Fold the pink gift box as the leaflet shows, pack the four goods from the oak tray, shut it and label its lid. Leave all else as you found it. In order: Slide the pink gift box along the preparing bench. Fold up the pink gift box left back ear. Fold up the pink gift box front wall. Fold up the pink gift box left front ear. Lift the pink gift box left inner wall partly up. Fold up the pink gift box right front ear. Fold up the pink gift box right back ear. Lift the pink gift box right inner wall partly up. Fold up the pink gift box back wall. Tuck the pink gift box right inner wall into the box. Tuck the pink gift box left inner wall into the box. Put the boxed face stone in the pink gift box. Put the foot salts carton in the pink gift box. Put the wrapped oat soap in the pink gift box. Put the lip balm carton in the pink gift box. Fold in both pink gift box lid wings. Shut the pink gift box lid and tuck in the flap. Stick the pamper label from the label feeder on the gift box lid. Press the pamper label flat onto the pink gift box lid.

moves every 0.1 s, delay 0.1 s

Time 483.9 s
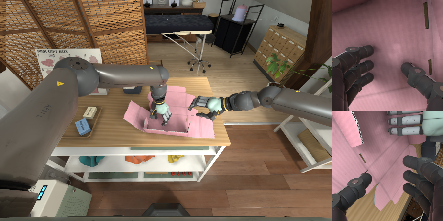C549 R541630368432564536443423530043t500469645i523529646m500529647r477529647e632559282 L493654367501600500411501546039t500529645i523472647m500472647r477472647e443551322 E500549

R521519547501502502500t500501500i500499500m500498500r500499500e484510520
R523526539501502502500t500497501e485513517
R523537521m500503501
R521538507 Li500496501
R512524500 Lt500506501
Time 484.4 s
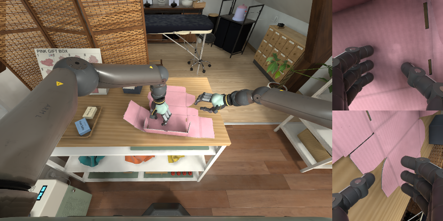C549 R552643383431561538446421530038t500472644i523527646m500527647r477527647e626565289 L493654367501600500411501546039t500529645i523472647m500472647r477472647e443551322 E500549

R503507500
hold
R499500500
R499501500
R498505501
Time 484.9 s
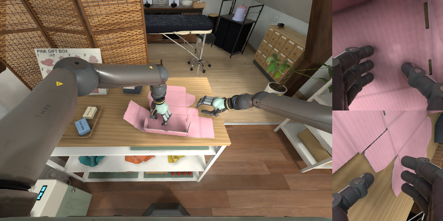C549 R554647383431561538446421530039t500471645i523528646m500527647r477528647e626567289 L493654367501600500411501546039t500529645i523472647m500472647r477472647e443551322 E500549

R496508501
R495509501500500499500
R495508500 Lt500506501m500494501
R497505500
hold
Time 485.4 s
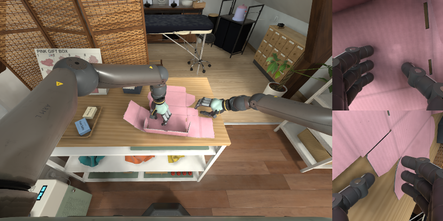C549 R552650383431562539446421529037t500473644i523528646m500527647r477528647e624569290 L493654367501600500411501546039t500529645i523472647m500472647r477472647e442551322 E500549

Rt500497501
R499503500
R497503500t500496501
R492502500t500495502
R488501500
R488501500t500495502
R490500500t500495501 Lr500492501
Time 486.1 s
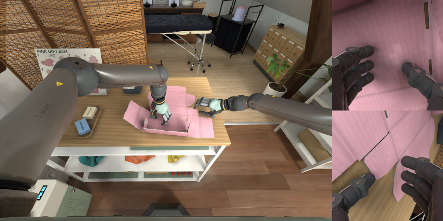C549 R549650384432562539446421529038t500472645i523528646m500527647r477528647e623569291 L493654367501600500411501546040t500530645i523472646m500472646r477472647e442551322 E500549

R491496500t500495501
R490493500 Lr500492502
R490489499
R489486500t500502500
R487486500t500505499 Lm500494502
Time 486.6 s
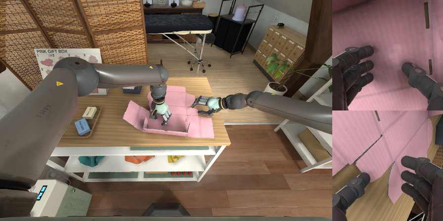C549 R547647384432563539445422530046t500464646i523528646m500527647r477528647e623568291 L493654367500600500411500546040t500530645i523472646m500472646r477472646e442551322 E500549

R485486500t500508499e498493504
R482486501t500510499 Lt500505501
R483488500t500511499
R495493498t500512499 Li500495502
R509502497t500510499
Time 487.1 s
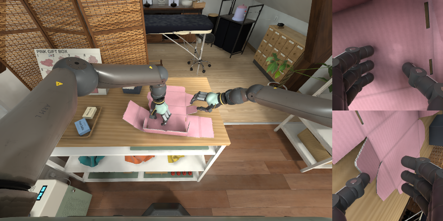C549 R544639384433563539444422530043t500466645i523528646m500527647r477528647e623564292 L492654367500600500411500546040t500530645i523472646m500473646r477472646e442551322 E500549

R519515497 Lt500504501
R519522498
R509525499t500498500
R496520501t500496500
R488509502t500495500 Lt500503501
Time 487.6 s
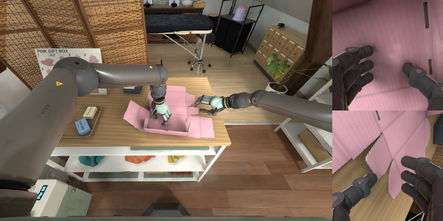C549 R550646383431562538446421530034t500475644i523528646m500527647r477528647e625567289 L493654367501600500411501546041t500530645i523472647m500472647r477472647e442551322 E500549

R486497503
R485489502 Lr500494502
R483484502
R480480503 Lt500502501i500497502
R478480503e494490509 Li500497501
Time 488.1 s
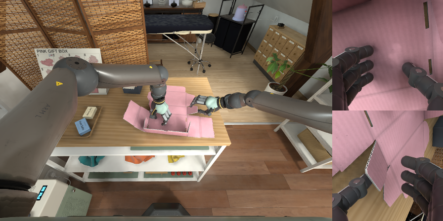C549 R543645384431562538446421530039t500470644i523528646m500527647r477528647e623568291 L493654367501600500411501546041t500530645i523472647m500472647r477472647e442551322 E500549

R474484503t500501501
R471490504 Lt500501500
R469498504 Lm500495501
R469505504
R471512504
